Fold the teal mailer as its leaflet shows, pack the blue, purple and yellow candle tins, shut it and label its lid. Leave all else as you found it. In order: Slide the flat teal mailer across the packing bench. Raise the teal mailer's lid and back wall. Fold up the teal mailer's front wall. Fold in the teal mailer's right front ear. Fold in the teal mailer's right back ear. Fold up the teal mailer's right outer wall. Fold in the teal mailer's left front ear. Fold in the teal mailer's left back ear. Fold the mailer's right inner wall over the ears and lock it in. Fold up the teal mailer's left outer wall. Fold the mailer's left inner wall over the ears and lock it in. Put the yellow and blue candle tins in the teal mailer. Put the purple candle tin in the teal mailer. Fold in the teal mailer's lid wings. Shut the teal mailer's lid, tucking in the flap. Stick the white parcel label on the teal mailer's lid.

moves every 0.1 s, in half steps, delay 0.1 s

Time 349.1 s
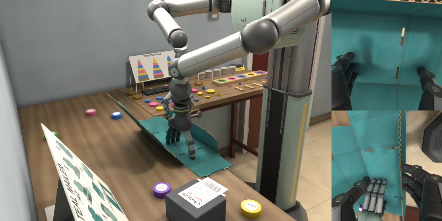C521 R506615539483595474589526538064t500457645i523538647m500539647r477541647e489515619 L509635497499600500547501412126t500573645i523428646m500429646r477429647e567530466

R525474557480534463500t500501500i500502500m500501500 Lr500502501
R515484550484538457500i500503500e521506614 Lm500504501
R505494544490542450500r500499500e524504597 Li500507502
R496498539492544446500 Lt500490503
R494500538492544446500m500499500
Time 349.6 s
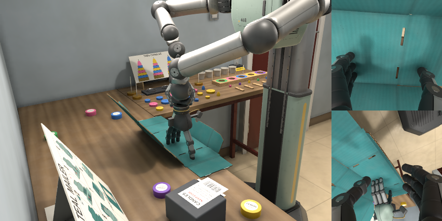C521 R511609555510591460599488498065t500458645i523539647m500540647r477541647e494517655 L509635497499600500547501412126t500574645i523429646m500429646r477429647e567529466

R494502538493542448500t500502500i500499500r500499500
R494502538493542448500t500501500
R494502538493544448500t500502500 Lt500489503i500508502
R495504540493544448500t500506499i500497500m500497499r500497500 Lr500501500
R496502539492544446500t500500499i500499500m500500499r500499500
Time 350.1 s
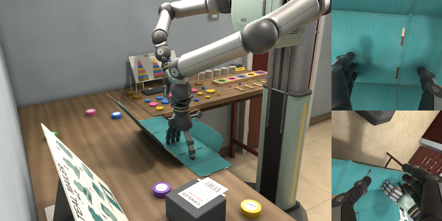C521 R510609564531579447577446466063t500459645i523539647m500540647r477540647e502520669 L509635497499600500547501412126t500574644i523429646m500429646r477429647e567529466

R497502537493542448500t500504500i500497500m500497500r500497500 Li500508503
R497502532494538454500t500499500i500501500m500499500r500499500 Lt500488504
R499502525495530465500i500501500 Lm500504502
R500500513497516479500i500501500 Lr500502501
Rm500501500
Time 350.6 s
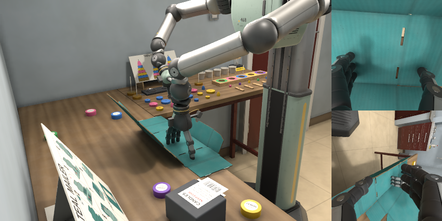C521 R509609574539558428529418450058t500461645i523538647m500537646r477538647e512523682 L509635497499600501547501412126t500573644i523429646m500429646r477429646e567529466

Lt500488504
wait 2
Lt500487504
R501500497
R503502496
hold
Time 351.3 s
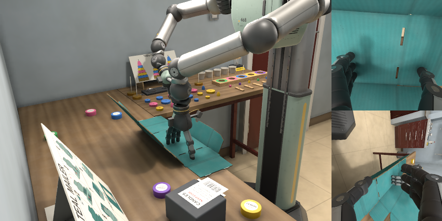C521 R509609574539557428528418450059t500461645i523538647m500538646r477538647e512523682 L509635497499600500547501412126t500573645i523429647m500429647r477429647e567529466

R501500497
Li500509503
hold
R500506496 Lt500486504
R502520490
R504540485
R503558479e479528466
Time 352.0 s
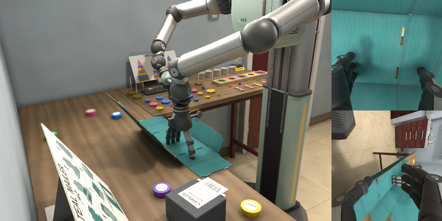C521 R509611573539557428528418450059t500461645i523538647m500538646r477538647e511524681 L509635497499600500547501412126t500573645i523429647m500429647r477429647e567529466

R503560470e475530456
R498542459e478528457
R490520456
R479500464
R468490471 Li500510503m500505502
